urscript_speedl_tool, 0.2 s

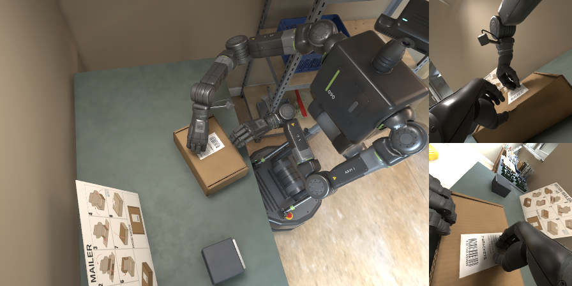R 47 1060 539, 0 100 1, -7 1 -100, 14, tips 15 32 124, 20 60 125, 3 61 125, -13 62 122, -28 64 109. L 179 1052 568, -61 72 -33, 63 69 34, 22, tips 15 -28 125, 21 -65 125, 4 -65 125, -12 -66 121, -28 -68 110. Base. Camera 1960, 8 88 46, 100 -9 0

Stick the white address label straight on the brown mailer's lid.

speedl(in_tool([0.000, 0.000, 0.000, 0.00, 0.00, 0.00]), a=5) # right
rq_move(219) # right
set_thumb([0.000, 0.000, 0.000]) # right
set_index([0.005, 0.001, 0.005]) # right
set_middle([0.006, -0.002, 0.002]) # right
set_ring([0.000, 0.000, 0.000]) # right
set_little([0.000, 0.000, 0.000]) # right
speedl(in_tool([-0.006, 0.044, 0.061, -0.03, 0.01, 0.00]), a=5) # left
rq_move(197) # left
set_thumb([0.000, 0.000, 0.000]) # left
set_index([0.000, 0.000, 0.000]) # left
set_middle([0.000, 0.000, 0.000]) # left
set_ring([0.000, 0.000, 0.000]) # left
set_little([0.000, 0.000, 0.000]) # left
set_base([0.000, 0.000, 0.00])
